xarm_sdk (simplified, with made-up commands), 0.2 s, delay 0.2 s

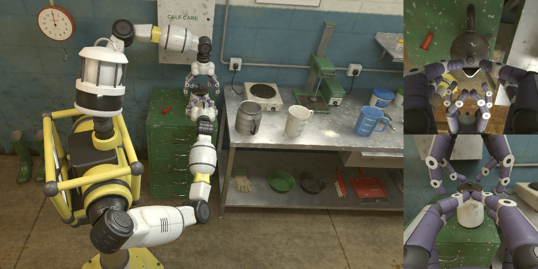R 726 510 1015, 33 93 -14, 94 -33 0, 0, tips 29 -13 234, 29 13 235, -29 62 235, -29 -62 235. L 757 598 1046, 2 6 -100, 96 -29 0, 35, tips 29 32 212, 29 -29 211, -29 -100 235, -29 100 235. Camera 19 -1032 2189, 33 69 -65, 92 -38 6
right.set_servo_cartesian([725.8, 510.4, 1015.1, -179.1, -81.9, 69.6])
right.set_gripper_position(2)
right.move_thumb(29.5, -12.8, 234.5)
right.move_index(29.5, 13.2, 234.9)
right.move_middle(-29.5, 62.2, 234.6)
right.move_ring(-29.5, -62.2, 234.6)
left.set_servo_cartesian([756.7, 597.6, 1045.8, 179.9, -3.8, 73.1])
left.set_gripper_position(148)
left.move_thumb(29.5, 32.2, 211.6)
left.move_index(29.5, -28.6, 210.9)
left.move_middle(-29.5, -100.0, 235.1)
left.move_ring(-29.5, 99.9, 235.2)

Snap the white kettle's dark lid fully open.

right.set_servo_cartesian([725.8, 510.4, 1015.3, -179.1, -82.0, 69.6])
right.move_thumb(29.5, -13.0, 234.6)
right.move_index(29.5, 13.0, 234.8)
right.move_middle(-29.5, 62.1, 234.5)
right.move_ring(-29.5, -62.1, 234.5)
left.set_servo_cartesian([756.4, 597.6, 1027.1, 179.8, -3.8, 73.1])
left.set_gripper_position(167)
left.move_thumb(29.5, 40.2, 222.2)
left.move_index(29.5, -28.7, 211.1)
left.move_middle(-29.5, -82.0, 234.8)
left.move_ring(-29.5, 81.8, 234.8)
